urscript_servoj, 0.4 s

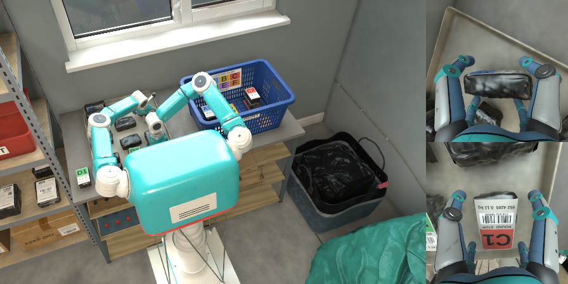R joints 112 20 -104 100 -76 58 58, 368 18 35, 1 0 -100, -80 -60 -1, 126, tips 0 -71 123, 71 0 123, 0 71 123, -71 0 124. L joints 94 21 -89 59 -102 54 -44, 653 12 53, 46 -16 -87, -31 -95 1, 98, tips 0 55 123, 56 0 123, 0 -56 124, -56 0 123. Torso joints 335. Base. Camera -848 212 1447, 62 -25 -75, -37 -93 0
servoj([1.9590, 0.3510, -1.8168, 1.7460, -1.3293, 1.0069, 1.0114]) # right
rq_move(0) # right
set_thumb([0.000, -0.071, 0.123]) # right
set_index([0.071, 0.000, 0.123]) # right
set_middle([0.000, 0.071, 0.123]) # right
set_ring([-0.071, 0.000, 0.124]) # right
servoj([1.6393, 0.3599, -1.5617, 1.0242, -1.7779, 0.9388, -0.7630]) # left
rq_move(57) # left
set_thumb([0.000, 0.055, 0.123]) # left
set_index([0.056, 0.000, 0.123]) # left
set_middle([0.000, -0.056, 0.124]) # left
set_ring([-0.056, 0.000, 0.123]) # left
set_torso([0.335])
set_base([0.000, 0.000, 0.0000])

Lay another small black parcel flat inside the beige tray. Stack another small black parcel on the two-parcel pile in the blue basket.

servoj([1.9574, 0.3491, -1.8182, 1.7457, -1.3313, 1.0055, 1.0130]) # right
rq_move(64) # right
set_thumb([0.000, -0.056, 0.124]) # right
set_index([0.051, 0.000, 0.123]) # right
set_middle([0.000, 0.050, 0.123]) # right
set_ring([-0.052, 0.000, 0.124]) # right
servoj([1.6367, 0.3589, -1.5624, 1.0223, -1.7790, 0.9367, -0.7638]) # left
rq_move(116) # left
set_thumb([0.000, 0.043, 0.123]) # left
set_index([0.035, 0.000, 0.123]) # left
set_middle([0.000, -0.037, 0.123]) # left
set_ring([-0.037, 0.000, 0.123]) # left
